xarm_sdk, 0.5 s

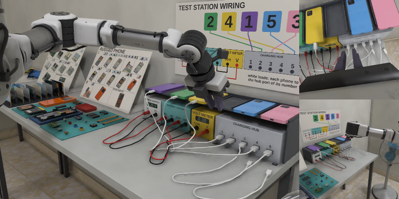R 793 -251 157, 56 -15 -81, -26 -97 0, 20. Camera -11 -479 407, 84 47 -27, 49 -87 -1
arm.set_servo_cartesian([792.8, -251.1, 157.2, 179.9, -35.5, -14.9])
arm.set_gripper_position(153)

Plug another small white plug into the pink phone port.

arm.set_servo_cartesian([747.8, -337.4, 94.6, 179.6, -37.7, -12.6])
